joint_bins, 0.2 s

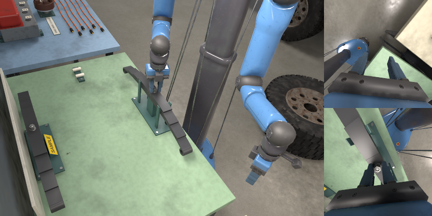R joints -34 -25 133 0 -108 -13, 240 -109 1002, 0 0 -100, -73 68 0, 26. L joints 36 -3 112 0 -109 -126, 350 411 992, 0 1 -100, 100 0 0, 58. Torso joints 845. Base. Camera 977 365 1775, -61 -35 -71, -59 80 10

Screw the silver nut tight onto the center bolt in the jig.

128 128 129 128 128 47 69 128 128 128 128 128 128 157 128 128 128 128
